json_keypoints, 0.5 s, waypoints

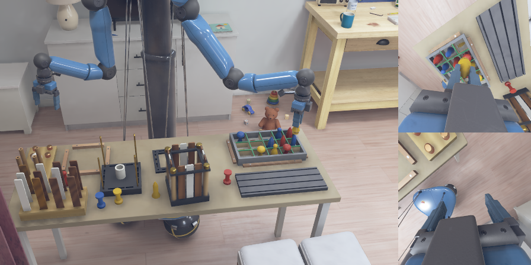R 312 -410 162, 8 -7 -99, 0 -100 7, 94. L 166 753 199, 0 1 -100, 96 -27 0, 22. Base. Camera 1713 734 1226, -78 -21 -59, -28 96 1
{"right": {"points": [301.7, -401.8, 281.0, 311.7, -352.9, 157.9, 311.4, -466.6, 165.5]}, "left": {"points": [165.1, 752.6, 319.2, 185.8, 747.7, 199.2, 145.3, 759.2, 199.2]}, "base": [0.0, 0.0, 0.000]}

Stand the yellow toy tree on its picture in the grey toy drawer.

{"right": {"points": [301.8, -402.2, 280.8, 311.7, -353.3, 157.6, 311.5, -467.1, 165.3]}, "left": {"points": [151.7, 778.5, 241.6, 160.8, 775.8, 121.5, 141.2, 781.0, 121.7]}}
